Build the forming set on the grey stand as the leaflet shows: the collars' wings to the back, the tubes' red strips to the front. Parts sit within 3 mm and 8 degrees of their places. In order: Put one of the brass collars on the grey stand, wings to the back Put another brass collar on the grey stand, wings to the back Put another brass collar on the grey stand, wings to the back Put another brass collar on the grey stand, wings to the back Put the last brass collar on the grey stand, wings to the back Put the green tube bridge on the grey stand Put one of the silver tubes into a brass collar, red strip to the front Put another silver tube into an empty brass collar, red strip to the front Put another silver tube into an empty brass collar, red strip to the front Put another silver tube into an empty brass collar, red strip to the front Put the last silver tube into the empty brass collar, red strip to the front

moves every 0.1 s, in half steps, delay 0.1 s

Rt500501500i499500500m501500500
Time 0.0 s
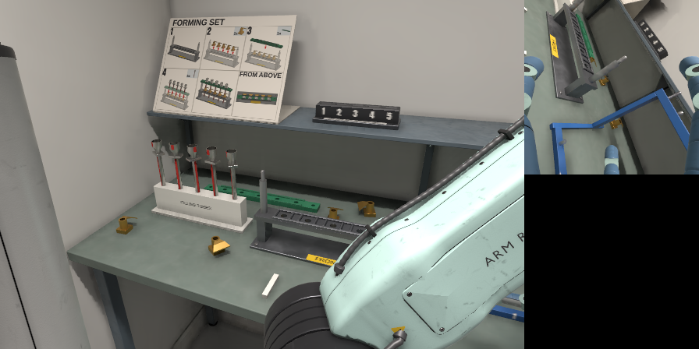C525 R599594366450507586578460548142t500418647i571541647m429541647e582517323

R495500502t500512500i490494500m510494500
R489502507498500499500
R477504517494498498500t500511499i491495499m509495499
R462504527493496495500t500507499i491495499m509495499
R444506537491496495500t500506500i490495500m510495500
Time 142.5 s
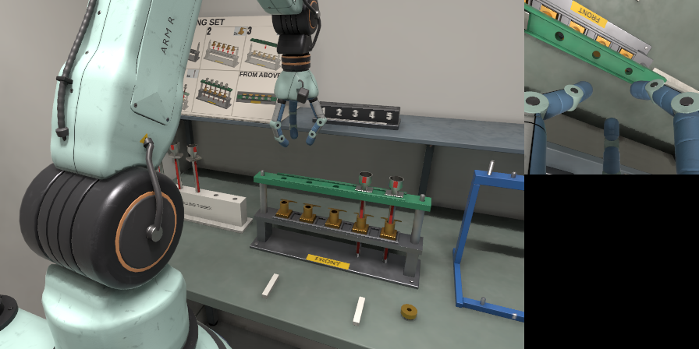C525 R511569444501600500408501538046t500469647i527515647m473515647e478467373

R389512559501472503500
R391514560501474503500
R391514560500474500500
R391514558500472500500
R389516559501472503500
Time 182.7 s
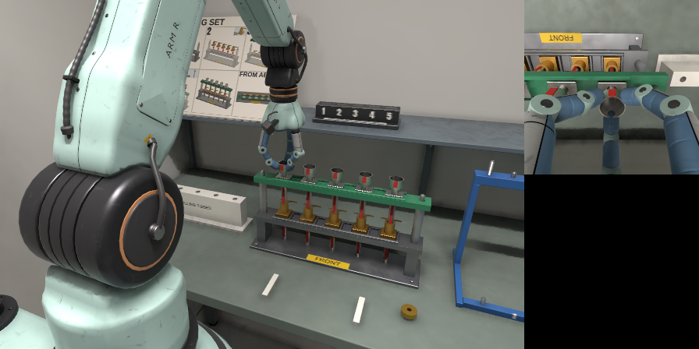C525 R510584441500600500439500579021t500482645i516509645m483509645e480470376

hold
R500500500
Rm532484478
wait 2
Rt500514493i480490488m521489488
R500502500t500502499i496498499m504498499
Rt500498500i501501500m499500500
Rt500496500i503502500m497501500
Rt500492500i507504500m493504500
Rt500485501i512507501m488507500
Rt500488501
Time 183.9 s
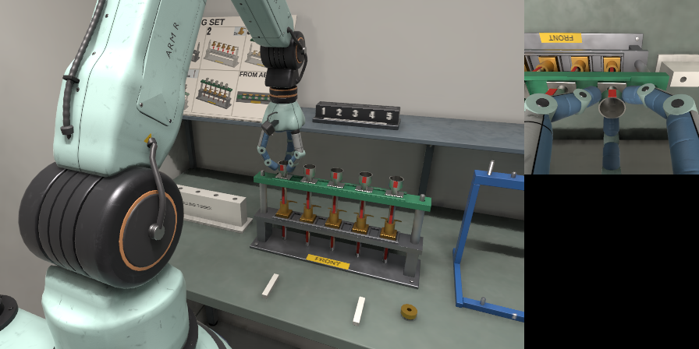C525 R510584441500600500439500579033t500476645i521512645m478512646e480470376

Rt500493501i507504501m494504500
hold
hold
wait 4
R500496500
R500490500
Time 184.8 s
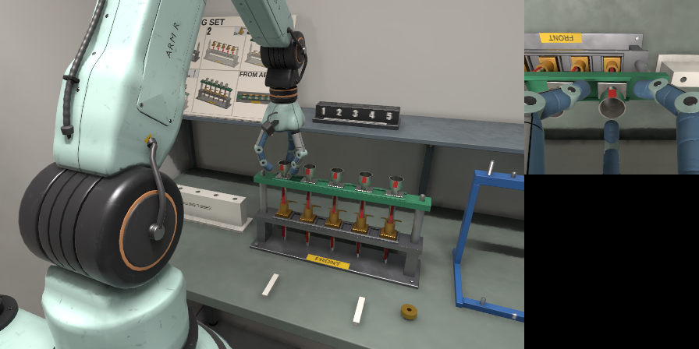C525 R510584441500600500439500579052t500466647i529517647m470517646e480470376

R500480500
R499464497
R502454490503500499500
R502458477508500496500
R503462463515500493500
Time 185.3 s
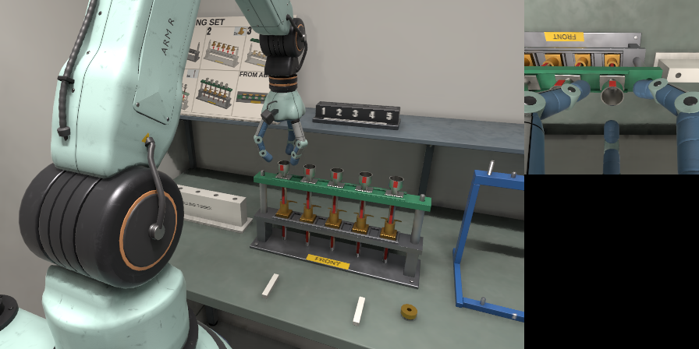C525 R510576439501600502439499579052t500466647i529517647m470517646e478465369

R504464448521500491500
R506468438521502489500
R505470436523500489500
R505472440521500489500
R505478451517500489500
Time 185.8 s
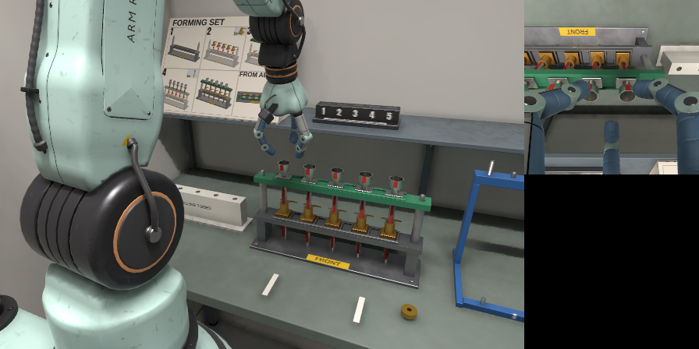C525 R512567425510597522439488578052t500466647i529517647m470517646e468457346

R505484463514500492500
R503490475508500496500
R501494485505500498500
hold
hold
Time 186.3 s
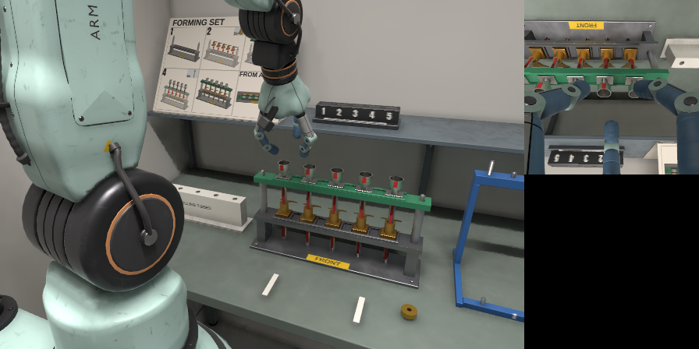C525 R513563418514594531438484577052t500466647i529517647m470517646e463455338

hold
hold
hold
hold
hold
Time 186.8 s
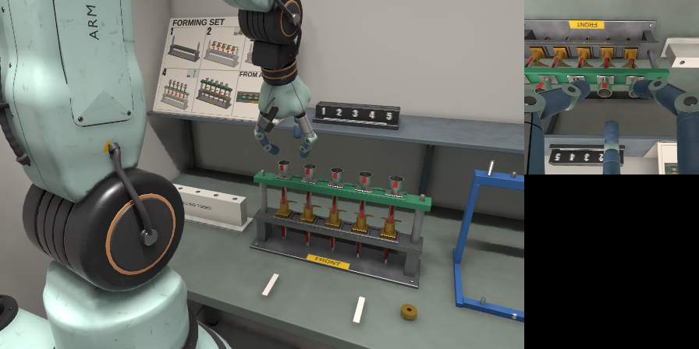C525 R513563418515594531438484577052t500466647i529517647m470517646e463455338

hold
hold
hold
hold
hold
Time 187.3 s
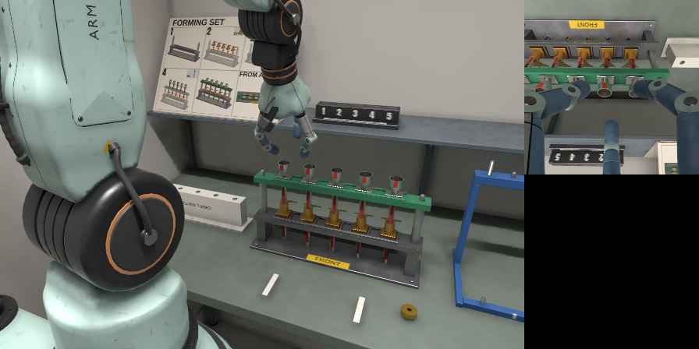C525 R513563418515594531438484577052t500466647i529517647m470517646e463455338

done
